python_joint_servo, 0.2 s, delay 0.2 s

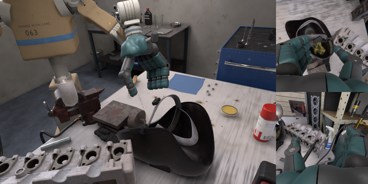R joints 5 35 110 66 -32 59, 628 -260 354, 87 48 -14, 49 -87 7, 156, tips 0 -96 181, 43 93 184, 14 93 184, -14 93 184, -43 93 184. L joints 45 45 72 -142 91 -61, 707 492 349, 47 7 -88, 45 -88 18, 85, tips 0 56 180, 43 -55 184, 14 -55 184, -14 -55 184, -43 -55 184. Torso joints 603. Camera 1256 400 673, -84 10 -53, 17 98 -9
right.servo_j([0.088, 0.610, 1.928, 1.153, -0.564, 1.033])
right.gripper.move(0.156)
right.move_thumb(0.000, -0.096, 0.181)
right.move_index(0.043, 0.093, 0.184)
right.move_middle(0.014, 0.093, 0.184)
right.move_ring(-0.014, 0.093, 0.184)
right.move_little(-0.043, 0.093, 0.184)
left.servo_j([0.778, 0.781, 1.264, -2.484, 1.589, -1.064])
left.gripper.move(0.085)
left.move_thumb(0.000, 0.056, 0.180)
left.move_index(0.043, -0.055, 0.184)
left.move_middle(0.014, -0.055, 0.184)
left.move_ring(-0.014, -0.055, 0.184)
left.move_little(-0.043, -0.055, 0.184)
torso.move(0.603)

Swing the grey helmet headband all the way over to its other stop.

right.servo_j([0.087, 0.611, 1.930, 1.154, -0.563, 1.033])
left.servo_j([0.803, 0.789, 1.219, -2.481, 1.571, -1.104])
left.gripper.move(0.087)
left.move_thumb(0.000, 0.058, 0.180)
